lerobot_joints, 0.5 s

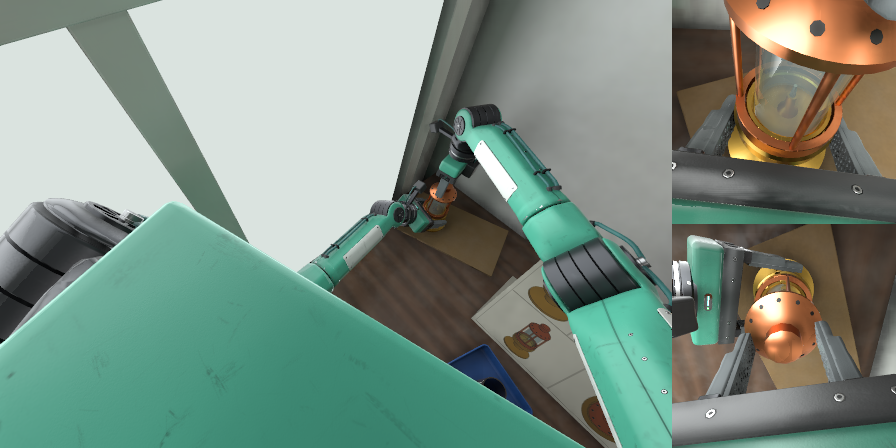R joints 64 -6 -64 43 51 -88 144, 713 55 172, 0 0 -100, 98 -18 0, 55. L joints 16 -3 -10 70 38 -33 135, 713 55 46, 72 -48 -49, -55 -83 0, 76. Torso joints 814. Base. Camera 116 37 791, 45 29 -84, 53 -85 0
{"right_j1.pos": 63.6, "right_j2.pos": -6.3, "right_j3.pos": -64.2, "right_j4.pos": 42.9, "right_j5.pos": 51.5, "right_j6.pos": -88.1, "right_j7.pos": 144.0, "right_grip.pos": 50, "left_j1.pos": 15.6, "left_j2.pos": -3.3, "left_j3.pos": -10.2, "left_j4.pos": 70.2, "left_j5.pos": 37.8, "left_j6.pos": -33.4, "left_j7.pos": 135.0, "left_grip.pos": 69, "t1.pos": 814.4, "forward.pos": 0.0, "left.pos": 0.0, "turn_left.pos": 0.0}

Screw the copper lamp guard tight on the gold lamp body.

{"right_j1.pos": 63.0, "right_j2.pos": 0.0, "right_j3.pos": -62.6, "right_j4.pos": 59.5, "right_j5.pos": 52.5, "right_j6.pos": -96.9, "right_j7.pos": 150.8, "right_grip.pos": 66, "left_j1.pos": 11.9, "left_j2.pos": -1.7, "left_j3.pos": -10.2, "left_j4.pos": 78.5, "left_j5.pos": 35.6, "left_j6.pos": -36.9, "left_j7.pos": 138.9, "left_grip.pos": 91, "t1.pos": 813.8, "forward.pos": 0.0, "left.pos": 0.0, "turn_left.pos": 0.0}
